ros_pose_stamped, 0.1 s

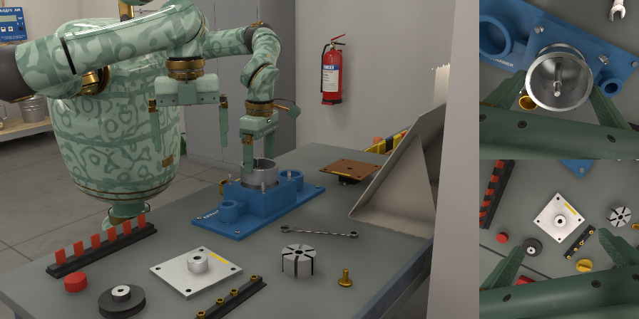R 422 -361 254, 0 0 -100, 88 47 0, 110. L 452 -72 125, -4 2 -100, -17 -99 -1, 93. Base. Camera 822 -1116 491, -36 88 -31, 93 36 -4
right_pose: {position: {x: 0.4219, y: -0.3612, z: 0.2537}, orientation: {x: 0.517, y: 0.856, z: -0.002, w: 0.001}}
right_gripper: {position: 0.1100}
left_pose: {position: {x: 0.4519, y: -0.0722, z: 0.1246}, orientation: {x: -0.996, y: 0.084, z: 0.023, w: 0.008}}
left_gripper: {position: 0.0934}
base: {forward: 0.0000, left: 0.0000, turn_left: 0.000}

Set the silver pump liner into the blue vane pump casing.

right_pose: {position: {x: 0.4216, y: -0.3612, z: 0.2538}, orientation: {x: 0.517, y: 0.856, z: -0.002, w: 0.001}}
left_pose: {position: {x: 0.4524, y: -0.0724, z: 0.1170}, orientation: {x: -0.996, y: 0.083, z: 0.023, w: 0.008}}
left_gripper: {position: 0.0820}
base: {forward: 0.0002, left: 0.0000, turn_left: 0.000}
